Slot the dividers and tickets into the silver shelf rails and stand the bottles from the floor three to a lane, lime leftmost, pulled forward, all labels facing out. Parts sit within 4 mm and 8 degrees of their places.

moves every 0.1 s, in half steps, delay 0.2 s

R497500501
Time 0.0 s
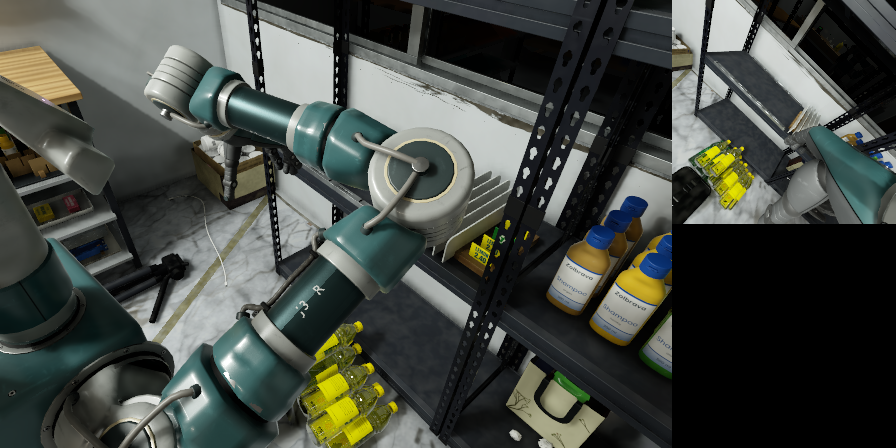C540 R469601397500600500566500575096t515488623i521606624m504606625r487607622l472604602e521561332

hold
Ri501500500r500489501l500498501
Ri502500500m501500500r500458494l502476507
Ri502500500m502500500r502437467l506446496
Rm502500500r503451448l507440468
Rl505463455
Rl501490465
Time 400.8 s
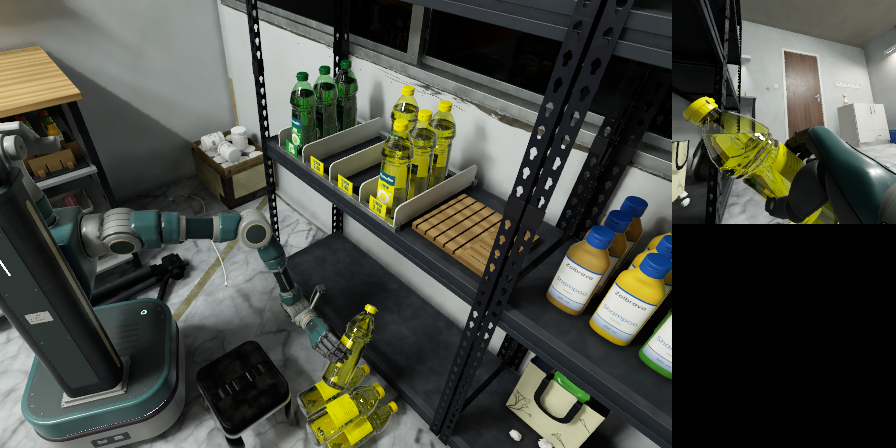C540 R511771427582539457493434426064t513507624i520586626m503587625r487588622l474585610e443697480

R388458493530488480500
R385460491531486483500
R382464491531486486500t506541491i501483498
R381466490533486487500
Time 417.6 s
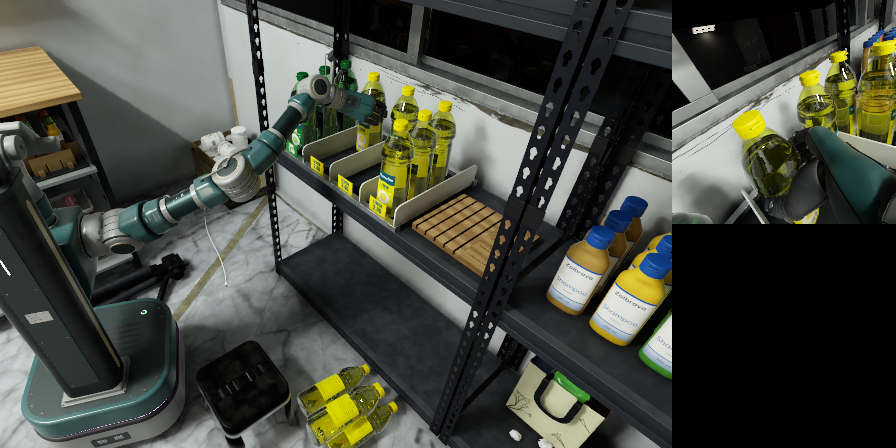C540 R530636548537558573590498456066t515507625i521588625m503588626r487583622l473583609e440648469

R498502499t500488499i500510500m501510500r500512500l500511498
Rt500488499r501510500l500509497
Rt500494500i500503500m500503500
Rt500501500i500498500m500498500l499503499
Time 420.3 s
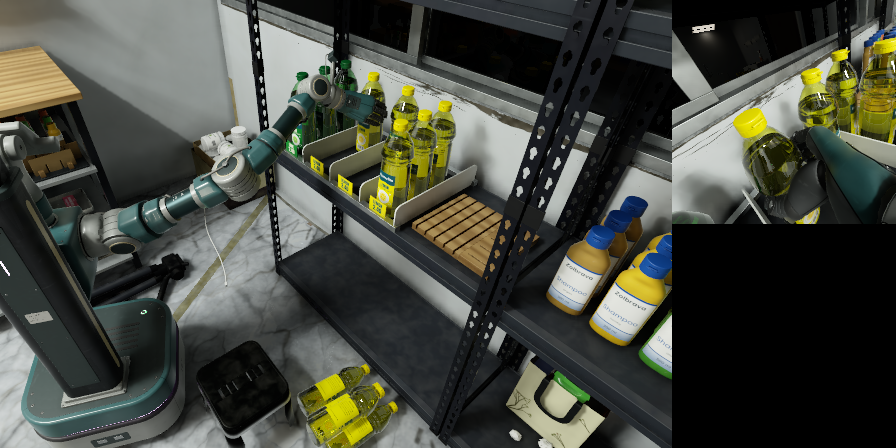C540 R530637549536558573590499456062t515511625i521587626m504588625r488585622l473586609e439648470

R499494497r500495499
R498490499m501486498
R498486499
R498484496
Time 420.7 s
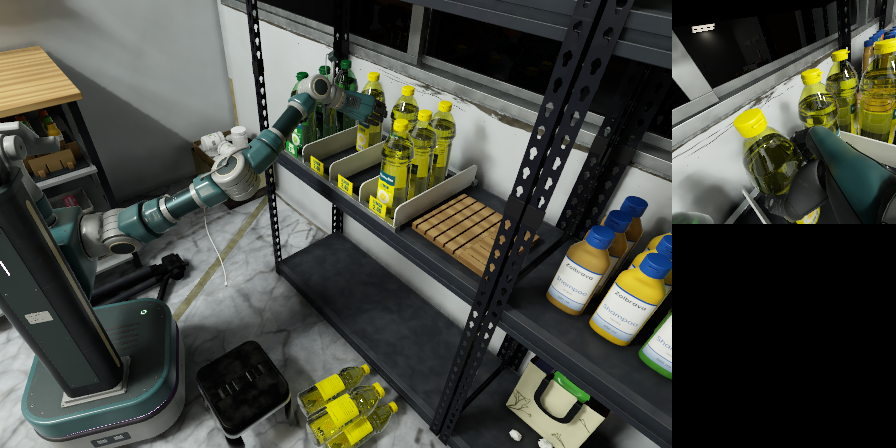C540 R530637549536559573590499456061t515510625i520586625m504586625r487582621l473583609e439647470

R496490495
R496498495
R496502495
R495502497t504530495i500484499m500490499
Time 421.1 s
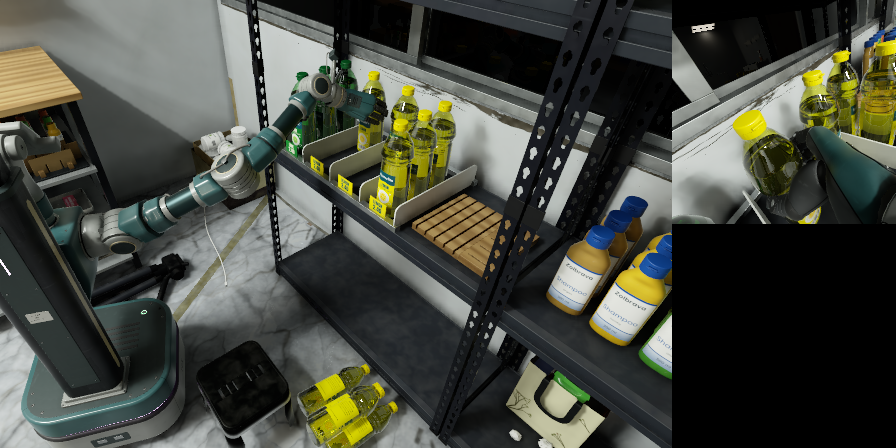C540 R531636549536558573590499456060t513511625i520586625m504587625r487582621l473583609e439647471

R497502498t501510499i500494500m500496500r500499500
Rt499499500i500501500m500501500r500501500
Rt499499500i500501500r500501500l500502500
Rt499499500i500501500m500501500r500502500l500503500
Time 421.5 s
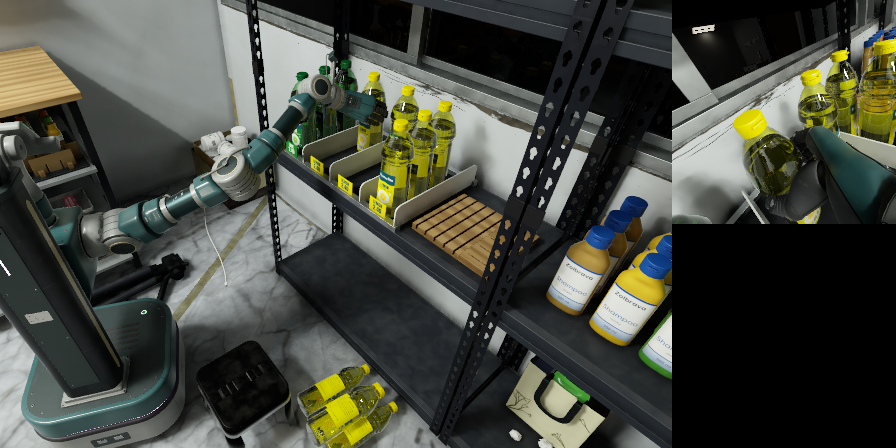C540 R531637549537558573590498456064t514509625i520587625m503588626r487583621l473583609e439648470

Rt500499500i500501500m500502500r500502500l500503500
Rt500495500i500504500m500505500r500506500l500506500
Rt501489500i500510500m501511500r500511500l500509498
Rt501491500i501511500m501510500r501511500
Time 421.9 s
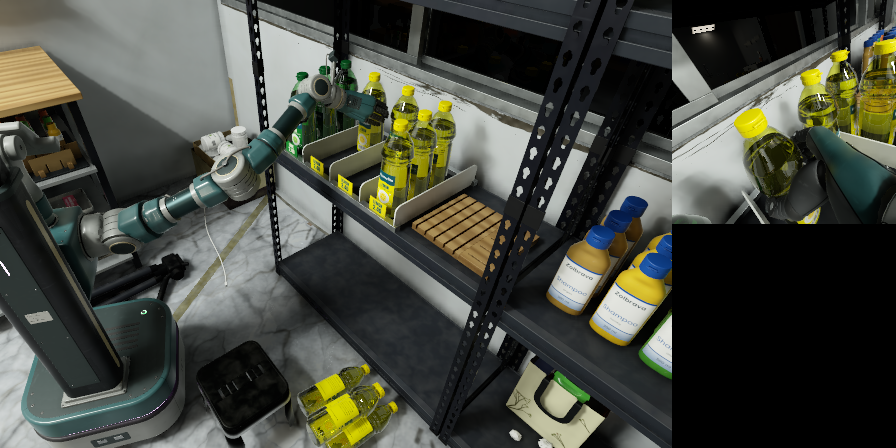C540 R530637549536558573590499456071t513506625i520591625m503592626r487587621l473588609e439648470

Ri501505500m500504500r501506500l500505498
Rt501500500i500497500m500497500r500501500
Ri500494500m500495500
hold
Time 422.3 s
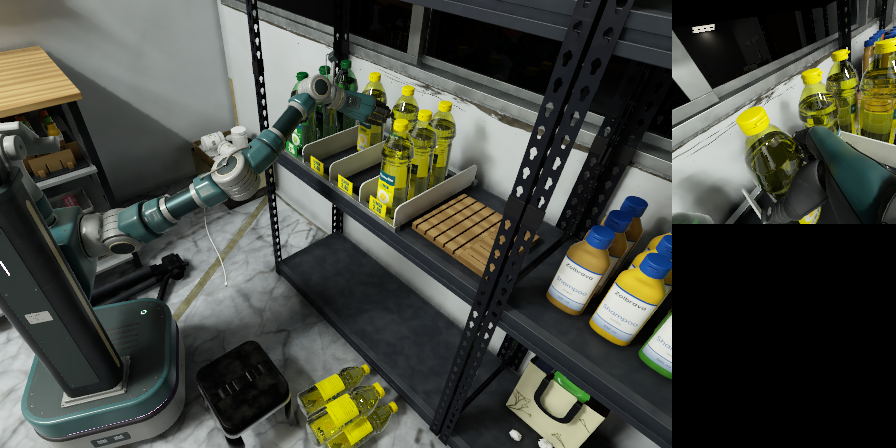C540 R530637549536558573590499456087t514497625i521599626m504599626r488597621l473595607e439648470

hold
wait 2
R489480480t500495500i500505500m500504500r500504500l500504498
R479458460500498500500
R463436441500492500500
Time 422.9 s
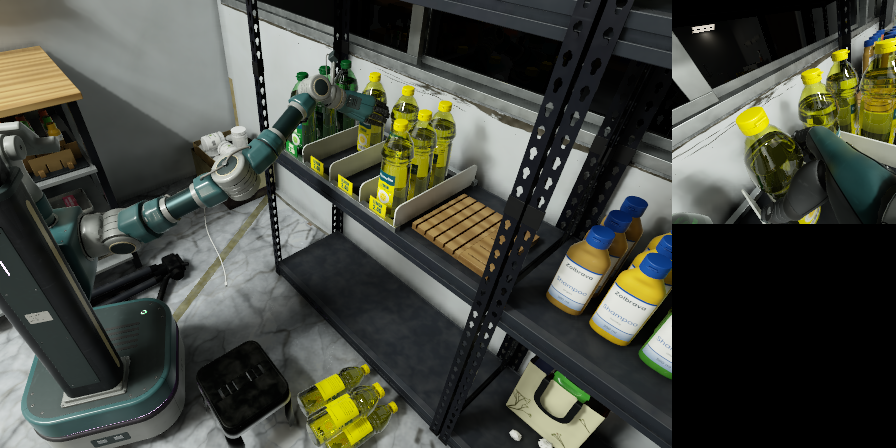C540 R530637549536558573590499456083t515498625i521595625m504596626r487596621l473597606e439647469

R450432431498488499500
R428454433486484496500
R409486442471480494500
R398518457456484493500
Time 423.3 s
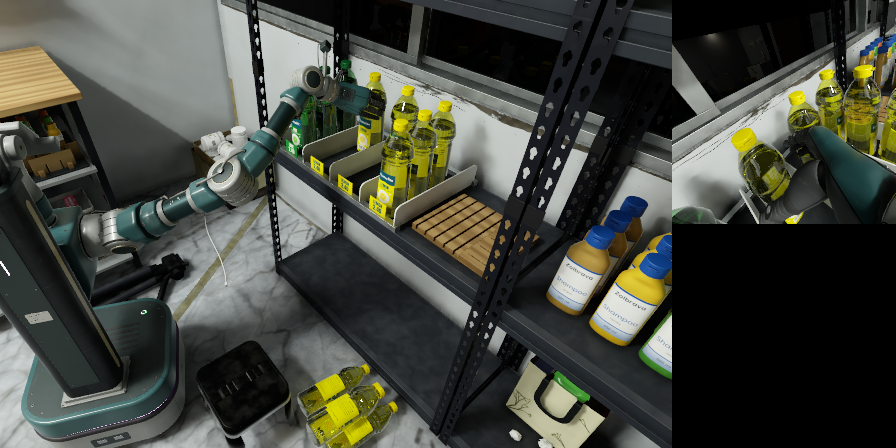C540 R521624536533559574592497462092t515493625i521600625m504600626r487600621l473600605e439645454

R394540468446488489500e492496447
R392556479441490486500
R394562482439492485500
R400570481438494487500
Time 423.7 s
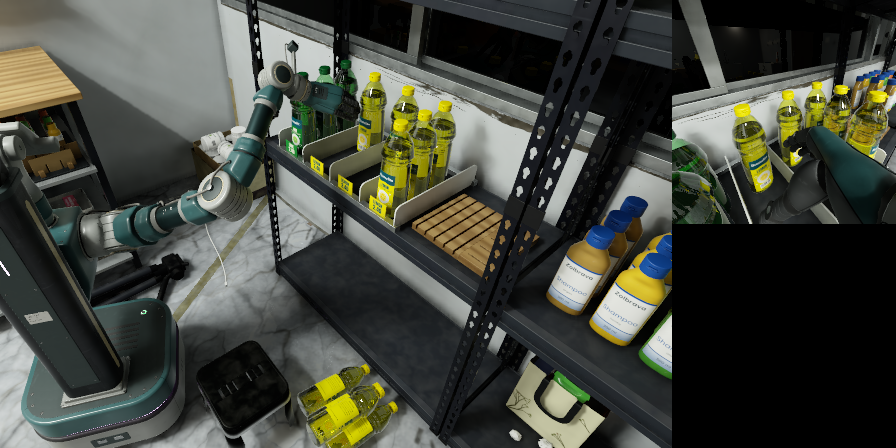C540 R499630526530579554595480475092t515493625i521600625m504600626r487600621l473600605e437644440

R406578478438496487500
R421586472438498487500e483476490
R434594466442498489500
R449602461445500491500
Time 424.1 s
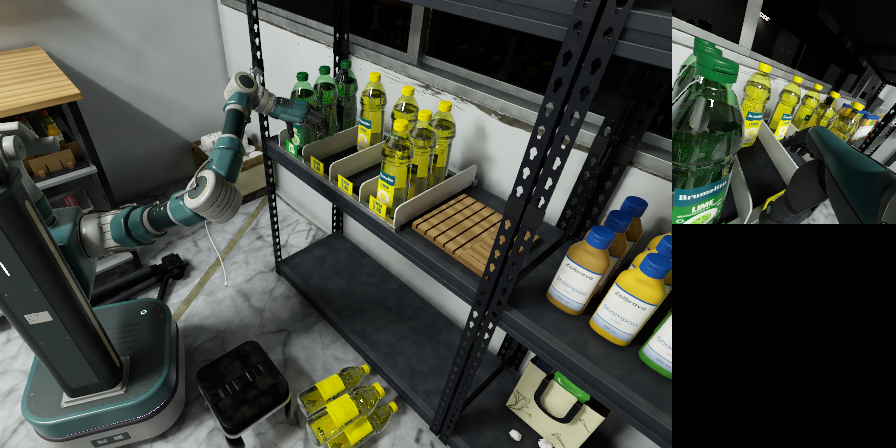C540 R479646520538591516592463491092t515493625i521600625m504600626r487600621l473600605e432638435

R459606455448502490500
R473608452452502491500
R484608449457504491500e500496512
R494610448460504493500e507502520
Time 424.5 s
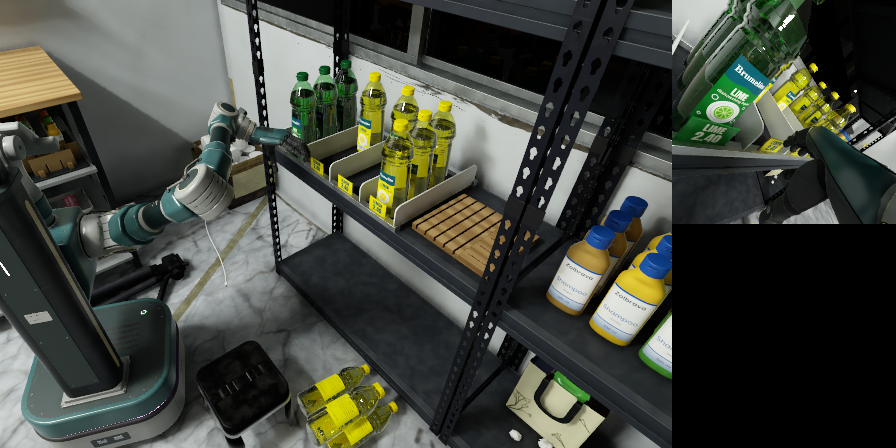C540 R469669510545587479589455507092t515493625i521600625m504600626r487600621l473600605e429634435

R499610446463504492500e509502528
R505608445465506493500e512504539
R512608444467508492500e515506553
R516608445469508493500e510498573
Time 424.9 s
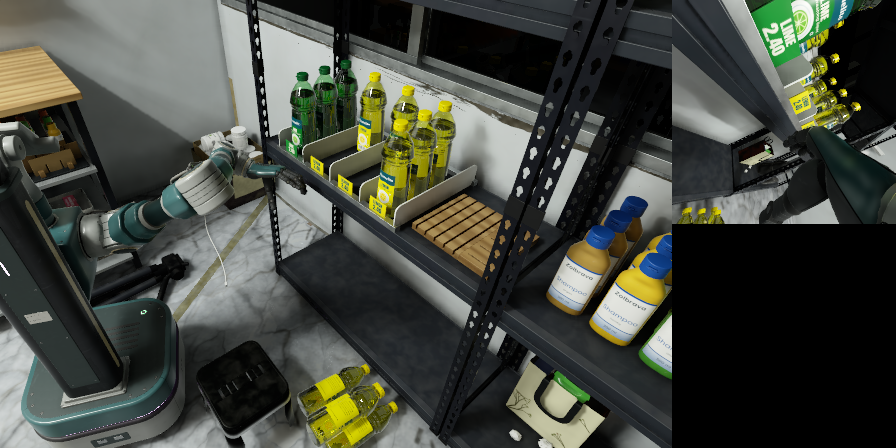C540 R468689499548576457587454517092t515493625i521600625m504600626r487600621l473600605e430634438

R517606443472508493500e506496594
R519602439474510494500e507510606
R523602437478510494500e519540594
R524602435481512493500e533570570
